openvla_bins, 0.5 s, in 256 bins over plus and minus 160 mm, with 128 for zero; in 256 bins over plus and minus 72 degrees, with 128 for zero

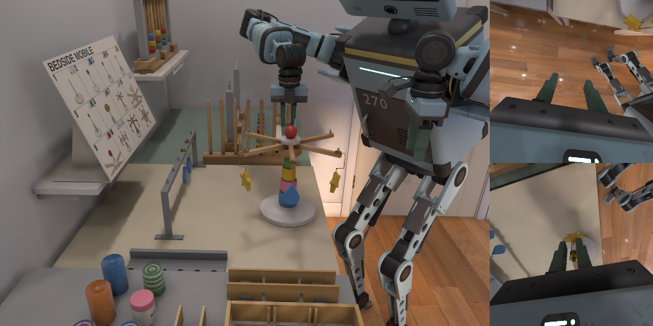R 137 -129 1238, 1 90 43, 100 2 -6, 18. L 366 -29 832, 1 90 44, 13 -44 89, 50. Base. Camera 653, -1 -90 -43

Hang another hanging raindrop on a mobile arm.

109 101 120 128 139 133 53 128 128 128 128 128 128 116 128 128 128
